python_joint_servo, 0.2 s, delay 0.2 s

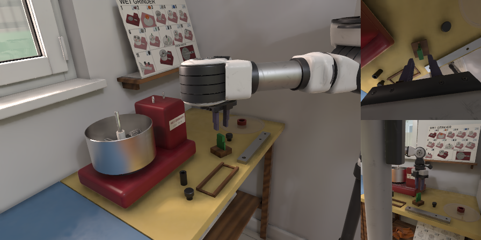R joints -34 93 95 127 93 83 -53, 582 -192 120, 3 -3 -100, -64 -77 0, 35. Torso joints 645. Base. Camera 447 638 498, 31 -87 -38, -95 -30 -8
arm.servo_j([-0.599, 1.623, 1.661, 2.218, 1.616, 1.440, -0.933])
arm.gripper.move(0.035)
torso.move(0.645)
base.move(0.000, 0.000, 0.000)

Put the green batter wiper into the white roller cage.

arm.servo_j([-0.606, 1.583, 1.745, 2.224, 1.700, 1.399, -0.955])
